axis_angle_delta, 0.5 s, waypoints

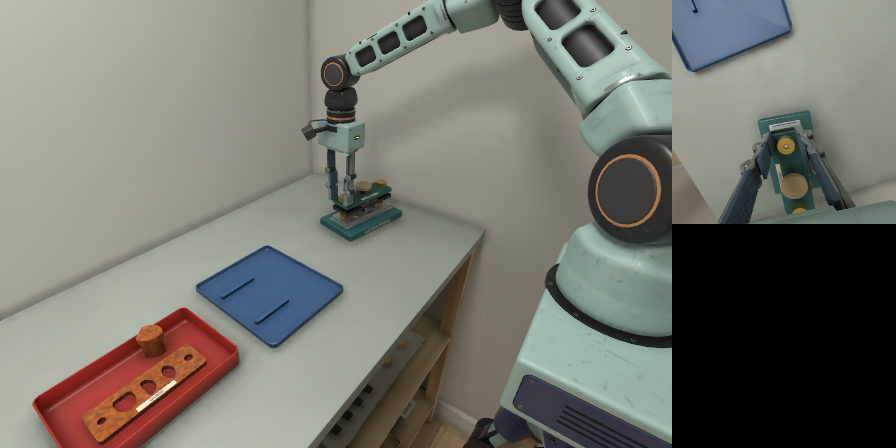R 578 -186 109, -1 0 -100, 99 -12 -1, 38. Base. Camera 98 471 514, 51 -68 -52, -80 -61 1

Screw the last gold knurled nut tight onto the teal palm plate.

position: -0.2 -1.3 -0.1; rotation: 0.99 -0.02 0.12 0.1
base: 0.0 0.0 0.0
